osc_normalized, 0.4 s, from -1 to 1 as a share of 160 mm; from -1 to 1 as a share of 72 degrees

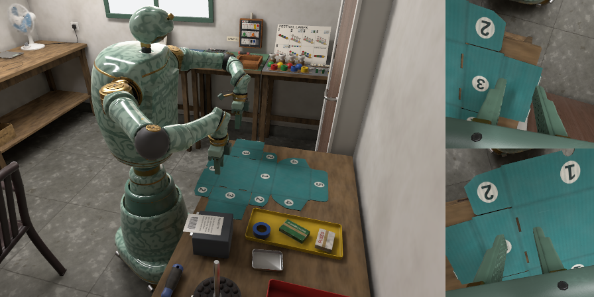R 410 -178 95, -1 9 -100, 1 100 9, 36. L 411 168 99, 0 -11 -99, 1 99 -11, 36. Base. Camera 663 -1121 794, -21 82 -53, 97 24 0

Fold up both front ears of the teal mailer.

[-0.097, -0.166, -0.092, 0.000, 0.000, 0.000, 0.35, -0.095, -0.178, -0.112, 0.000, 0.000, 0.000, 0.35, 0.000, 0.000, 0.000]
